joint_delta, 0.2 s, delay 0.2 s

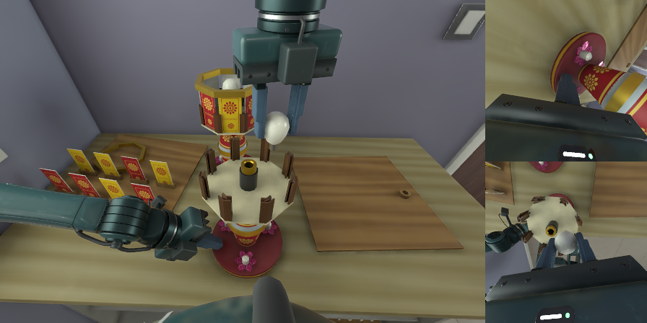R joints 126 16 -94 94 -55 94 -122, 376 -10 323, 0 -1 -100, 34 -94 1, 39. L joints 86 60 -118 137 -134 33 -62, 333 94 35, 27 -58 -77, 31 -70 64, 0. Torso joints 347. Base. Head 6 41. Camera 113 9 482, 75 8 -66, 11 -99 0

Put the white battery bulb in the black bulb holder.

R484445513491492477484495 L500501500500500500500500 B500500500 E500500
